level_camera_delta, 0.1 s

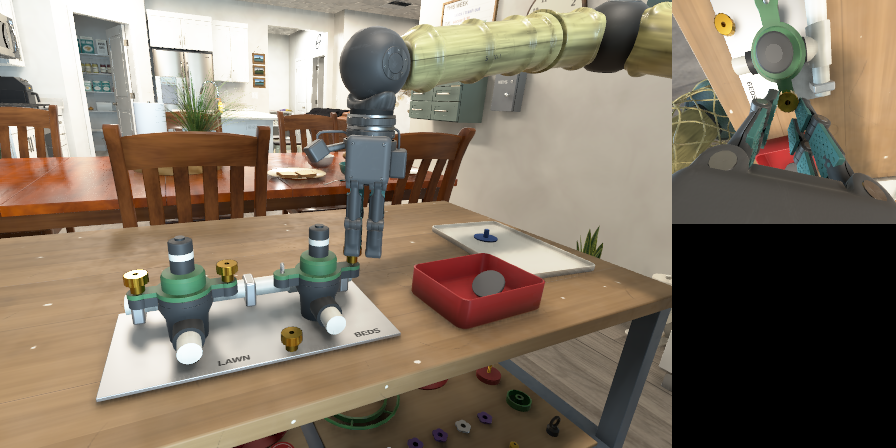R 47 186 505, 0 100 0, 13 0 99, 24. Camera 1105, 1 31 95, 100 -4 0

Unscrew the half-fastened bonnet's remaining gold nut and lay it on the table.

R499500506500450500495
